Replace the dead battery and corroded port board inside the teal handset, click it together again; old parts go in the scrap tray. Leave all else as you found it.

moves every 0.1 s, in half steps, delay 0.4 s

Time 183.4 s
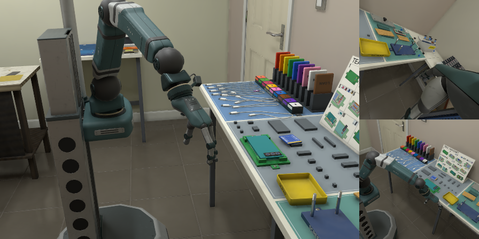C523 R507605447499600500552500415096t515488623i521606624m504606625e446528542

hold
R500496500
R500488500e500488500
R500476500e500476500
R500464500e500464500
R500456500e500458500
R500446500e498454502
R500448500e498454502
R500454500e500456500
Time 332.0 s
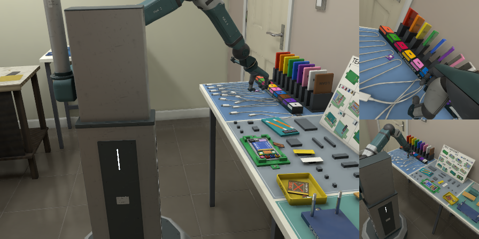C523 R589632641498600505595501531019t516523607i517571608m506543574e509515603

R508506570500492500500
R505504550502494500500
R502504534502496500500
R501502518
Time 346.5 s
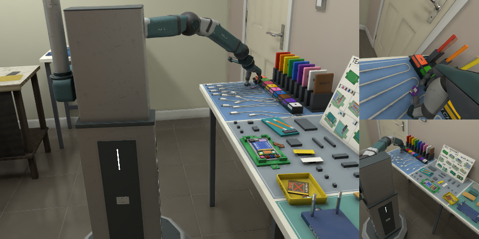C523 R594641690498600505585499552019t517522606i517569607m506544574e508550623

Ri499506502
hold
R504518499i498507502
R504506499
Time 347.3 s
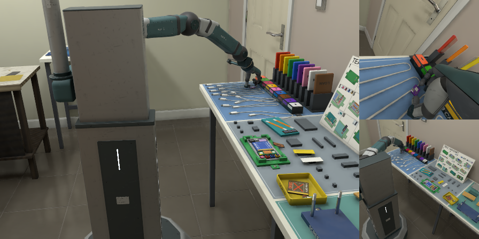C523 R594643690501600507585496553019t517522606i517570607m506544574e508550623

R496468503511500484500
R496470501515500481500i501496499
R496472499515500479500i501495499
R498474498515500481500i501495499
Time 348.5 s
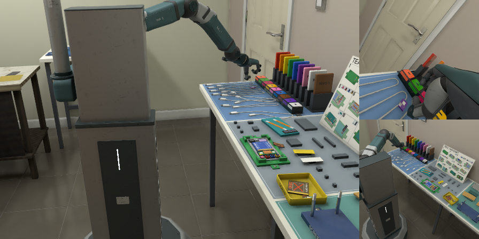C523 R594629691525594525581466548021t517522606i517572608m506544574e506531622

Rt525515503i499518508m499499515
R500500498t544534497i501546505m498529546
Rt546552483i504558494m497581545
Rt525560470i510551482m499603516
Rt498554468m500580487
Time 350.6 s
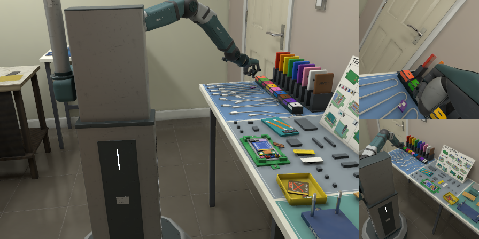C523 R595629691525593525581465548000t523544582i517548624m506544574e506532622

R504520501502500500500
hold
R500502500
hold
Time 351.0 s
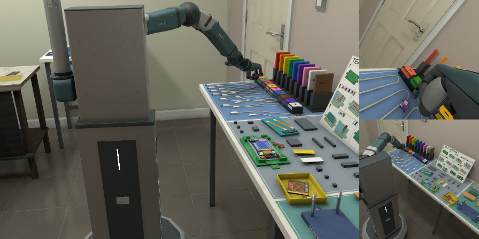C523 R598635692525594525581466548000t521544581i517547624m506543574e508540622

hold
R500508500
R500514500
R500518500
R500516500
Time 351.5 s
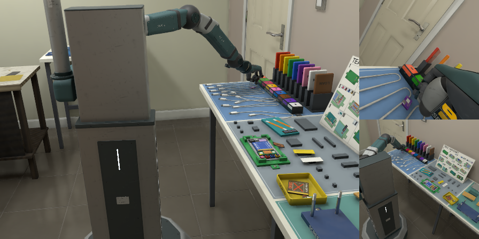C523 R599637692525593525581465547000t521544581i517547624m506543574e508543623

R491510497
R485504495
R481500493
R481498493
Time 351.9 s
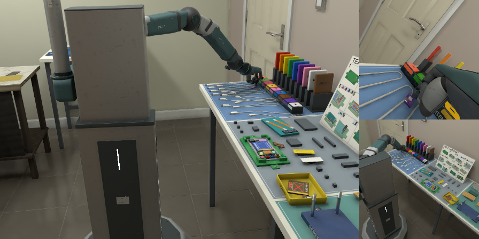C523 R599640692525593525581465547000t521544580i517547624m506543574e508545623

R481500493500498500500
R481500493
R481500493
R483498495
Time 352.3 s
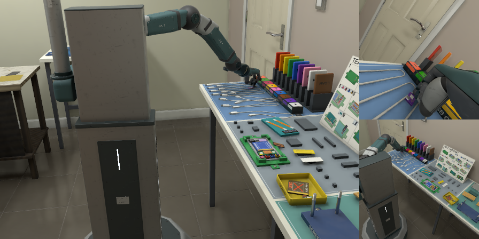C523 R596641691525593526581465548000t521544580i517547624m506543574e508544623

R491490497
R500480500498500502500
R502478500495500507500
R498480500492500510500
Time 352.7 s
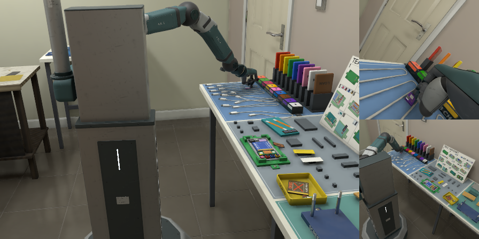C523 R592641690525593526580465548000t521544580i517547624m506543574e507540623

R494480501488498514500
R490480500485498519500
R490478500484500523500
R490480500484500523500
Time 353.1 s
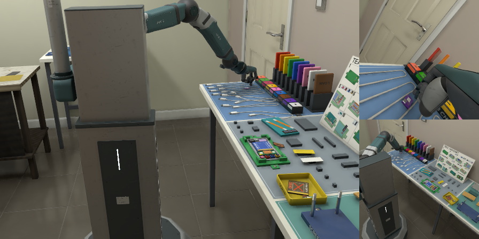C523 R591637690522594524581468549000t521544580i517547624m506543574e507536623

R490484500485500521500
R492484499487500517500
R494488499490500512500
R496492501493500507500
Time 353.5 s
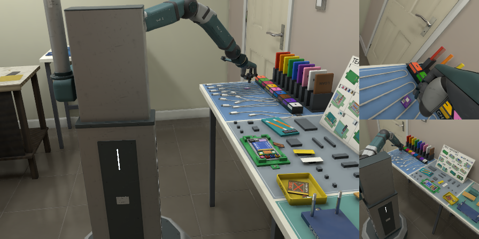C523 R589634689509599514584485552000t521544580i517547624m506543574e506532623

R498496500497500505500
R498498500
hold
hold
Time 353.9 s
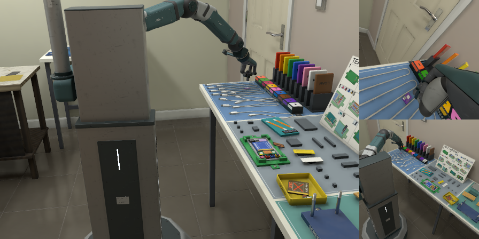C523 R587631689498600506585499553000t521544580i517547624m506543574e505532623

hold
Rt500500508i499510503
Rt498493528i497528505
Rt495469542i496547502
Rt495450535i499546498
Rt496451517
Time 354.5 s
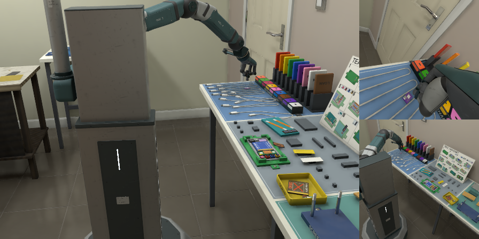C523 R586631689497600505585500553000t521544581i517547624m506543574e505532623

Rt498470502i501517496
Rt499487497
hold
hold
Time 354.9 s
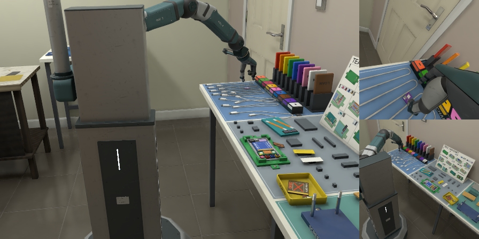C523 R586631689497600505585500553045t516509625i514595627m506543574e505532623

hold
hold
hold
R502504500t500506501i500497501
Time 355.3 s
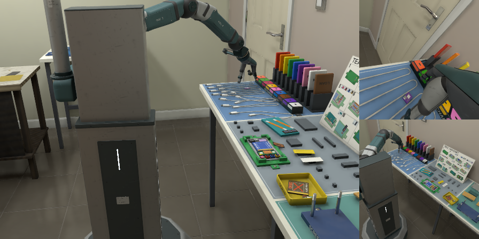C523 R586631689497600505585500553070t515489623i515605624m506543574e505532623

R504510497t500516501i500488502
R504514497t500517497i500488501
R502512498t500514493i500490500
Rt500513484
R500504500t501510486i500493490
R500512500t501512490i500489484
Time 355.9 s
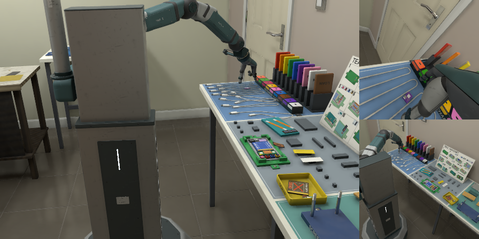C523 R587632688497600505585500553057t515498624i515597626m506543574e505533623

R500524500t500505495i501489483
R500532500t500503498i501491490
R500530498t500502499i500501501
R500516500t501509498i500496500m500500498
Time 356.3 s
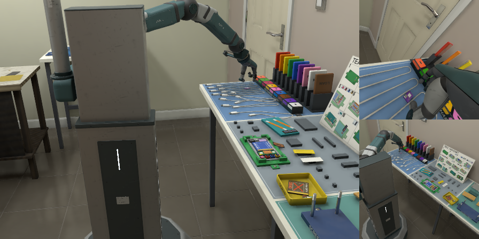C523 R587634688497600505585500553035t516515609i515585622m506543574e506534623

R500506500t500501500i501497498m501500500
Rt500505499i502489494m500500498
Rt501509498i503486494m500500497
Rt500499501i500500501m500500501
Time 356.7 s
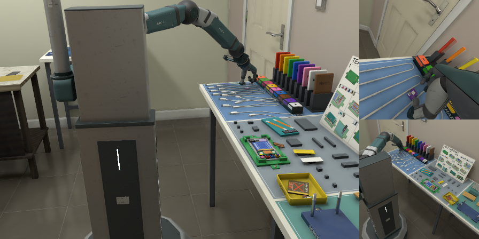C523 R587639688497600505585500553025t516520606i516577610m506543574e507538624

R500504500t500495501i499506502
R500510498t499490502i498510503
R500516498t500493501i499507501
R500518500
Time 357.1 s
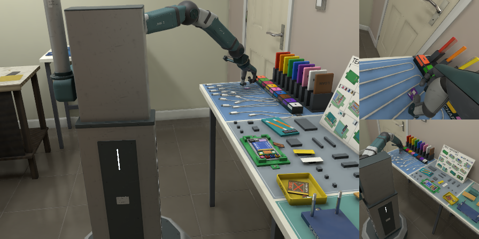C523 R587640688497600505585500553011t517528605i518565604m506543571e507539624

R500518500t500498500
R500516500
R500510500
hold
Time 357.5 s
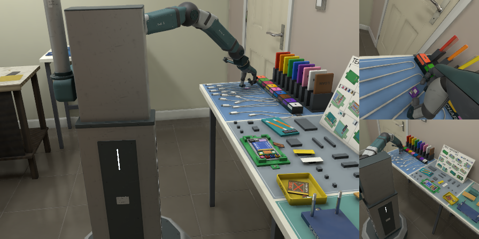C523 R587642688497600505585500553025t516519607i516575608m506543574e507540624

hold
hold
Rt501512500i501488500
hold
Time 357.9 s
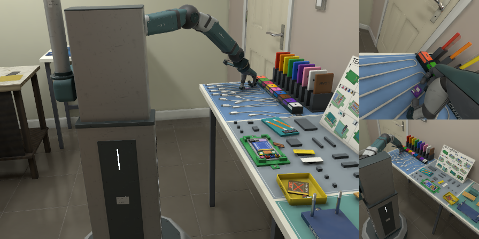C523 R587645688497600505585500553027t516518607i516576608m506543574e507543624

Ri501488500
hold
Rt499495500i500499499
Rt500494499i501497498m500500499
Rt500497498i501496497m500500497
